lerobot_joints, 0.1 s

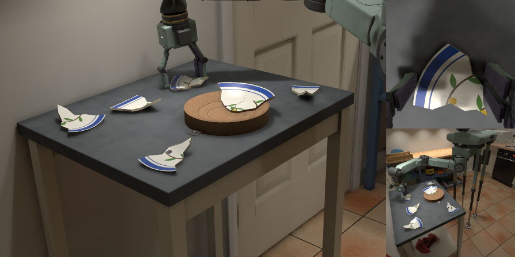R joints 58 99 -89 79 -83 97 62, 779 -198 17, -5 -6 -100, -65 -76 8, 86. Torso joints 618. Base. Camera 190 1085 496, 37 -84 -40, -92 -39 -5
{"j1.pos": 57.8, "j2.pos": 99.5, "j3.pos": -88.6, "j4.pos": 78.8, "j5.pos": -83.1, "j6.pos": 97.3, "j7.pos": 61.7, "grip.pos": 71, "t1.pos": 617.6, "forward.pos": 0.0, "left.pos": 0.0, "turn_left.pos": 0.0}

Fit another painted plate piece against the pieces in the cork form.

{"j1.pos": 57.7, "j2.pos": 100.3, "j3.pos": -88.1, "j4.pos": 78.4, "j5.pos": -82.5, "j6.pos": 98.0, "j7.pos": 61.6, "grip.pos": 66, "t1.pos": 617.7, "forward.pos": 0.0, "left.pos": 0.0, "turn_left.pos": 0.0}
